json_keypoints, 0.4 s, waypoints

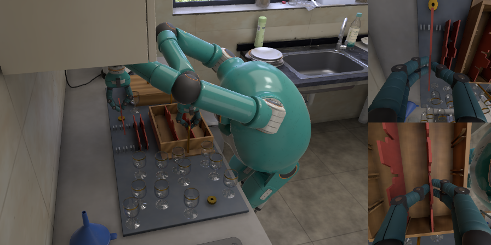R 313 36 67, -7 -24 -97, -100 -1 8, 0, tips 0 -8 144, 12 10 146, -12 10 147. L 575 9 171, 1 0 -100, -100 0 -1, 0, tips 0 9 145, 12 -7 146, -12 -7 147. Base. Camera 606 1088 828, -21 -80 -57, -97 24 2
{"right": {"points": [321.2, 64.6, 183.4, 322.7, 36.1, 66.4, 302.4, 35.9, 68.0], "thumb": [0.0, -7.5, 144.4], "index": [11.5, 10.3, 146.5], "middle": [-11.5, 9.8, 146.5]}, "left": {"points": [574.1, 8.3, 290.6, 564.8, 8.9, 170.6, 584.8, 8.8, 170.7], "thumb": [0.0, 8.9, 144.9], "index": [11.5, -7.4, 146.3], "middle": [-11.5, -7.0, 146.6]}, "base": [0.0, 0.0, 0.000]}

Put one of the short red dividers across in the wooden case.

{"right": {"points": [320.7, 63.7, 182.4, 325.7, 36.1, 65.0, 299.5, 35.6, 67.0], "thumb": [0.0, -10.5, 144.4], "index": [11.5, 12.4, 146.5], "middle": [-11.5, 12.8, 146.5]}, "left": {"points": [574.4, 8.5, 290.5, 565.0, 8.9, 170.4, 585.1, 9.0, 170.5], "thumb": [0.0, -2.7, 139.5], "index": [11.5, 0.7, 142.7], "middle": [-11.5, 2.9, 142.4]}, "base": [-0.6, 0.3, 0.000]}
